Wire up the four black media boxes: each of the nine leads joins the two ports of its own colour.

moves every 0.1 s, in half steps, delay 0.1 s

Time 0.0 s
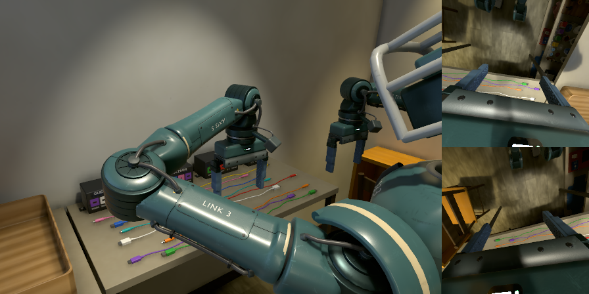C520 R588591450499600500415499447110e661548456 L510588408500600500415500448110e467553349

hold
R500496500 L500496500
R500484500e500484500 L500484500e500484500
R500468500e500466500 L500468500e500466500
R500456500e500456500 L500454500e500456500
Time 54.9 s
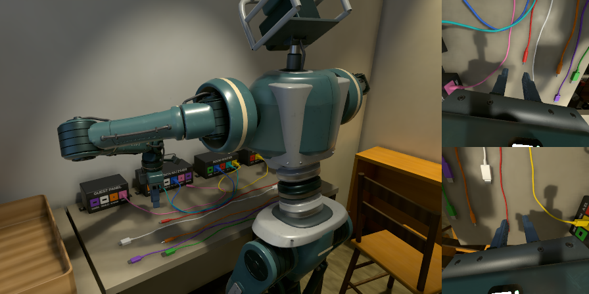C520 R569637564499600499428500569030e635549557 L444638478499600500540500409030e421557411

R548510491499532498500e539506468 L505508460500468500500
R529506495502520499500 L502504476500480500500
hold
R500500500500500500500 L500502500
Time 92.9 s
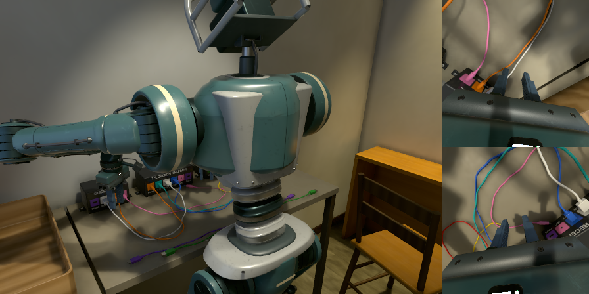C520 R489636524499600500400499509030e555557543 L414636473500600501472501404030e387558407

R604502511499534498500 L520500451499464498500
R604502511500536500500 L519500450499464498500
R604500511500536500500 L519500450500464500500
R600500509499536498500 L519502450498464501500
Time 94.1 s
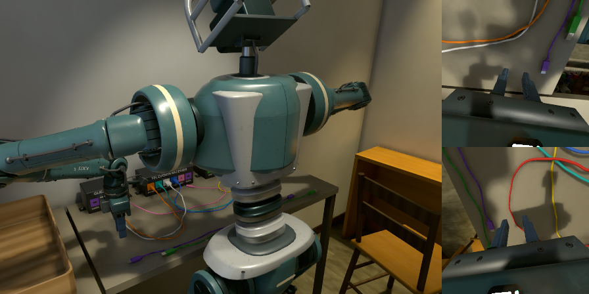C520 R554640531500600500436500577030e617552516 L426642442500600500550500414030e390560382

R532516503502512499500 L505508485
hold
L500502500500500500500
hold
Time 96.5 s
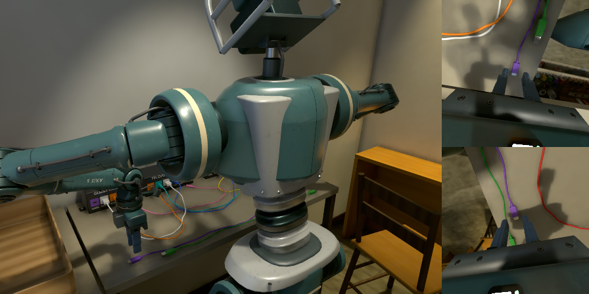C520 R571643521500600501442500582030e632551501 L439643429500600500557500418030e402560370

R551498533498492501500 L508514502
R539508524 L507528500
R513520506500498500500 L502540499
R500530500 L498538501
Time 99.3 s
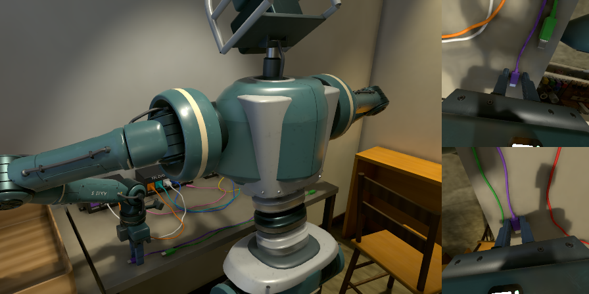C520 R569654519500600500440500580016e628554507 L440654429499600500557500418023e402565374

hold
R501506497
hold
hold
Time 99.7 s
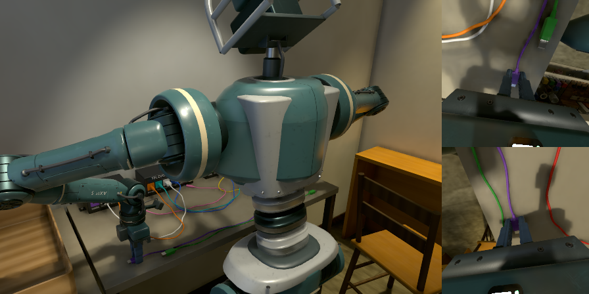C520 R569654519500600500440500580015e627554507 L440654429500600500557500418015e402565374

hold
R490484510500494500500 L493488508500502500500
R478460526500488500500 L486472520500508500500
R473440541500478500500 L479458528500520500500
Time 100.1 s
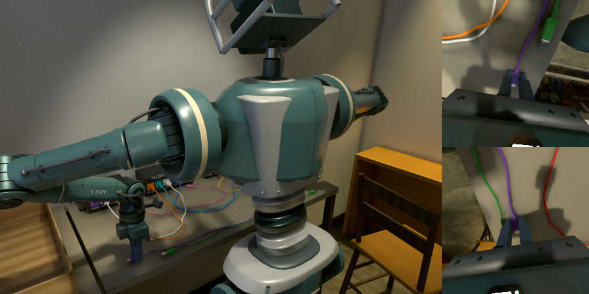C520 R568652519500600500438500579015e627554507 L440653430500600500557500418015e402565374

R470434543500468500500 L479452531500532500500
R457438541500466500500 L478450534500538500500
R442448536499464498500 L474454536500538500500
R426464527500464500500e447496552 L469460539500538500500
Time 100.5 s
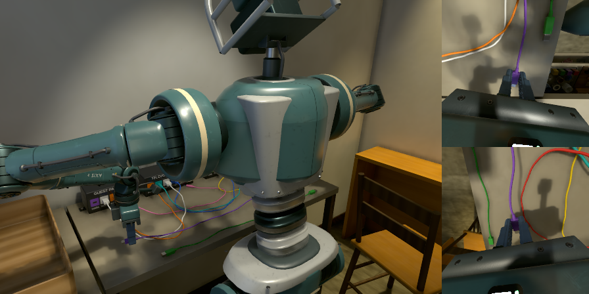C520 R559638529500600500421499562015e626553509 L435642437500600500535500406015e401561375

R416478519500464500500e435498556 L467468542500538500500e494482522
R412488512500464500500 L463476544500538500500e495482531
R412498505500464500500 L460482546500538500500
R410500504501464502500 L458490547500538500500
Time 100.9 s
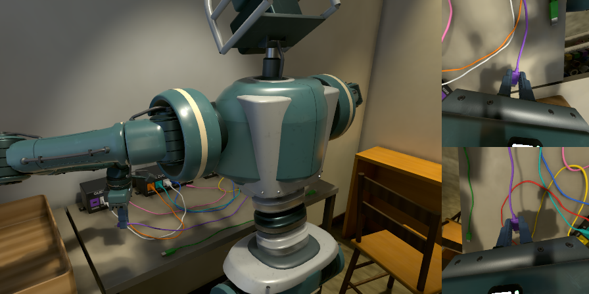C520 R541634532500600500407500538015e612553520 L427635446500600500507500400015e399557380

R410500501500464500500 L458494547500540500500
R410502501500464500500 L456498548500540500500
R411502503498464501500 L455502547500538500500
R411502503499464503500 L457502546503538501500
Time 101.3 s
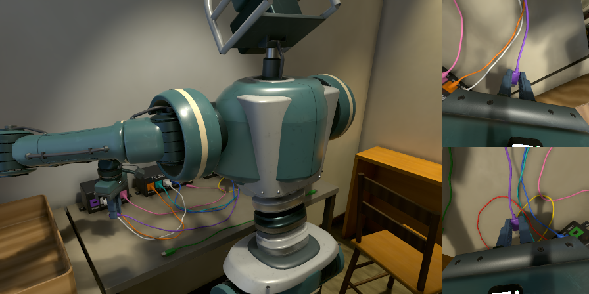C520 R522634533500600500401500511015e594555529 L418634457500600500478500402015e399556387

R411502503501464502500 L458502547503538501500
R410502501500464500500e410498513 L457502546500538500500
R410500501500464500500e413502506 L457504546500538500500
R411500503501464502500e415504501 L455504547501538502500
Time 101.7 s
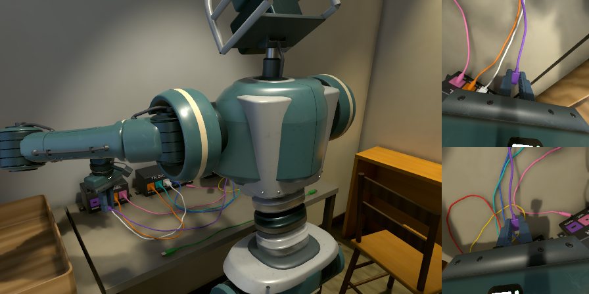C520 R505634533500600499401500487015e575556532 L409634466500600500455500411015e399556394

R413502502501466502500e416508495 L458506547501540502500
R412504505501466502500 L460508546500540500500
R414510508500464500500 L460512546500538500500
R426524515500466500500 L464524542500532500500
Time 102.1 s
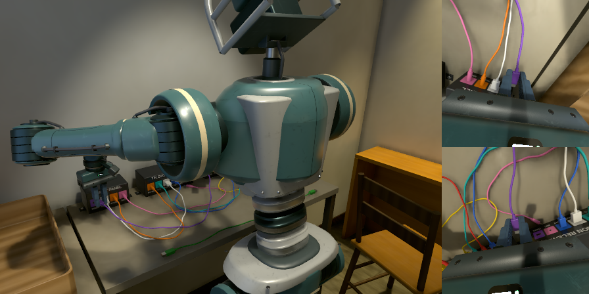C520 R486635534500600499408499461015e557558531 L400635476500600501431501428015e400558404

R441536522500470500500 L472534535501526502500
R465542520501482502500 L484536521501516502500
R485540514 L493532508
R497524506 L497518502
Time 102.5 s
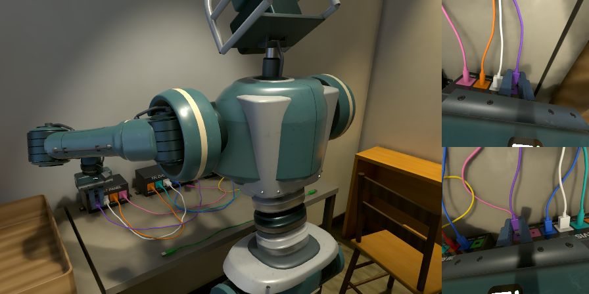C520 R472643538500600499418499443015e542563526 L394643483500600501418500443015e403562412

hold
hold
hold
R496500509500498500500 L497498506
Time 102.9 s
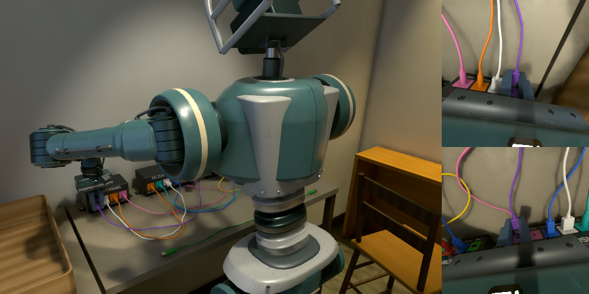C520 R472645538500600499418499443015e541565525 L394644484500600501418500443015e403563413

R492500514 L492498514
R489500513 L491498517
R493500511 L493500511
R494498510 L493500508
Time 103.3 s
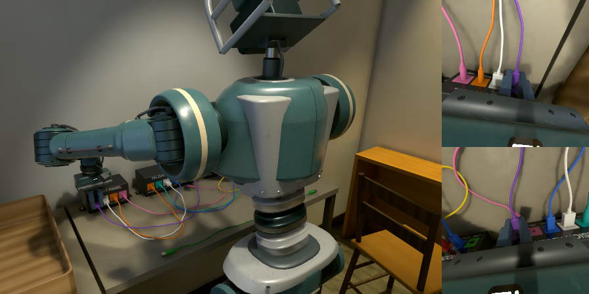C520 R471645541500600499418499442015e539565525 L392644486500600501418500443015e404563415

R493500511 L493500511
R490500515504500502500 L490500515503500501500
R488502519506500503500 L488502519505500504500
R483502526507500505500 L483502526507500505500
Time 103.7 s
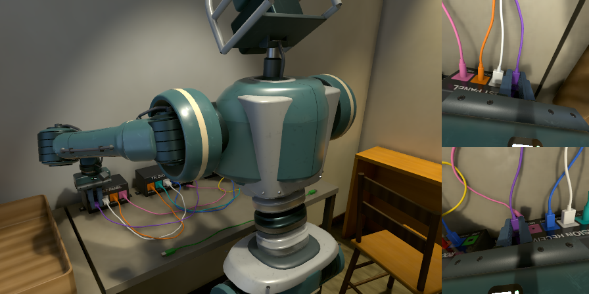C520 R470645542500600499419499442015e538566523 L391644487500600500418500443015e405564417

R479502531507502505500 L479502531510500506500
R483500526506502506500 L481502527
hold
hold
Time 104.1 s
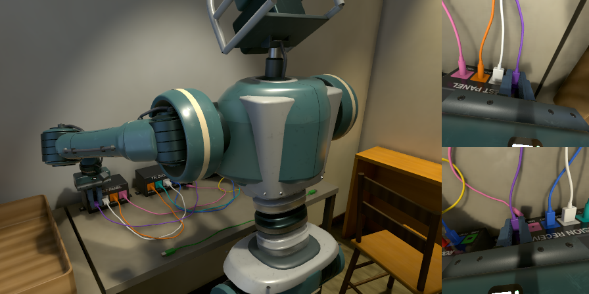C520 R469645543500600501418500442015e536566522 L391644488499600502418500443015e406564419

R491500512502500503500 L493500511503500501500
R500500500500500500510 L500500500499500498510
R502500499500500500509 L502500496499500498509
R502502496
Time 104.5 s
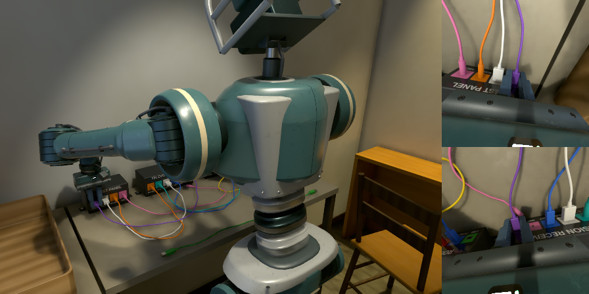C520 R469645543500600500418500442023e537566523 L391644488500600500418501443020e405564418

hold
R500496500 L500496500
R500478500500502500500 L500484500
R506456499500506500506 L503468498500498500506
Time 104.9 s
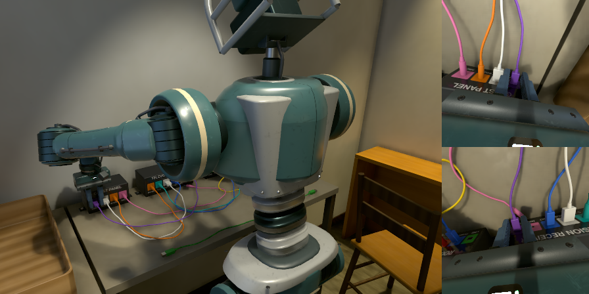C520 R469644543500600500418500442024e537566524 L391643488500600501418501443024e405564418

R537454497500518500500 L518462487500486500500
R572468493500528500500 L536468474500472500500
R596484490500534500500 L552480465500466500500e483474459
R602496489498536501500 L558492460500464500500e486480460
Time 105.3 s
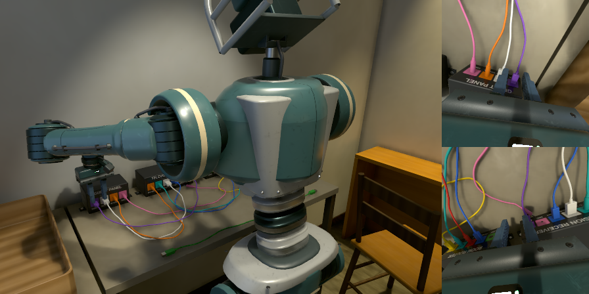C520 R480636541499600501411500455030e547560529 L396636484500600501427501432030e403560413

R603500491497536499500 L558498457500464500500e489490460
R602502489499536498500 L559500459500464500500e492496466
R602502489499536498500 L559500459499464498500e494498469
R602500489500534500500 L559500459499464498500e496502472
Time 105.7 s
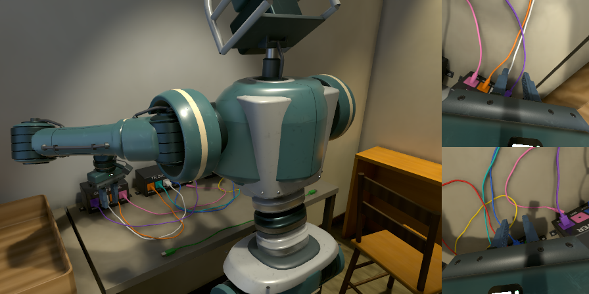C520 R502636539499600500402499481030e570557532 L409636475499600501447501415030e400557404

R605500490500536500500 L561500458499464498500
R602502489499536498500 L559498459500464500500
R604502488499536498500 L561500458500462500500
R604502488499534498500 L560502456499462498500
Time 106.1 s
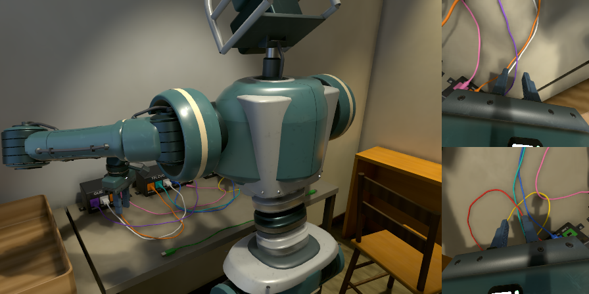C520 R522635537499600500400499505030e592555529 L421636467500600501469501405030e399557398

R602500489500534500500 L558500457499464498500
R603500491500536500500 L559500459500464500500
R602500489499536498500 L559500459500464500500
R605502490499536498500 L561500458497462499500
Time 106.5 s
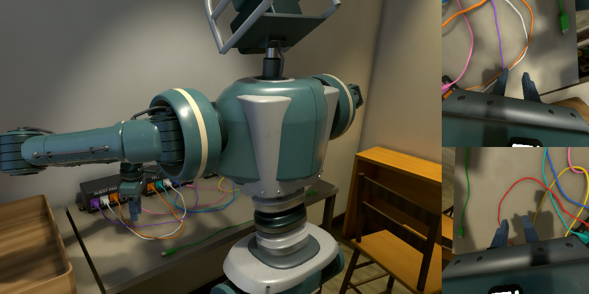C520 R547635535499600500406499535030e613554520 L436636457500600501499501400030e399559394

R604502488500534500500 L559502459497462499500
R604502488500536500500 L561504458500464500500e502510503
R602504489499536498500 L558510457500464500500
R602510489499536498500 L558516460500464500500
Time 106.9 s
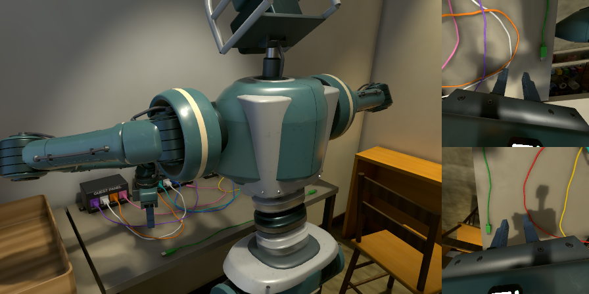C520 R570636532500600501419499559030e630551504 L449636447499600500527500404030e399561393

R600520488500534500500e543488431 L556522461500464500500
R591528489500532500500e533492441 L551524464499466498500
R574530492500528500500e523494459 L542524469499472498500
R555524496500520500500e513496474 L534518478500478500500
